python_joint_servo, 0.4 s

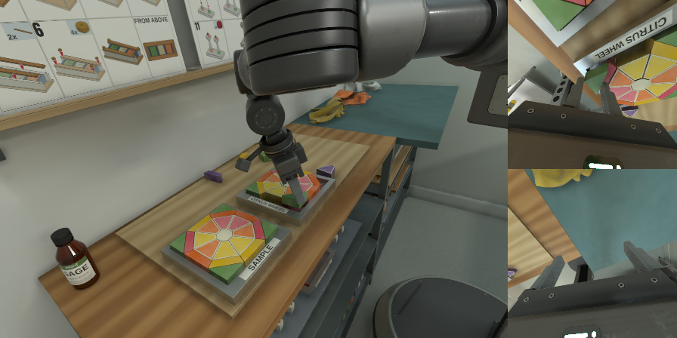R joints 127 27 -121 96 -75 31 154, 546 -252 274, 0 0 -100, 0 -100 0, 110. L joints 110 78 -123 117 -74 15 5, 341 454 75, -15 -26 -95, 85 -53 1, 32. Torso joints 729. Base. Camera -9 827 420, 71 -52 -47, -63 -77 -10
right.servo_j([2.219, 0.474, -2.114, 1.668, -1.302, 0.545, 2.681])
right.gripper.move(0.110)
left.servo_j([1.921, 1.359, -2.145, 2.035, -1.296, 0.262, 0.095])
left.gripper.move(0.032)
torso.move(0.729)
base.move(0.000, 0.000, 0.000)

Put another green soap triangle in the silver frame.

left.servo_j([1.898, 1.351, -2.150, 2.024, -1.273, 0.252, 0.090])
left.gripper.move(0.029)
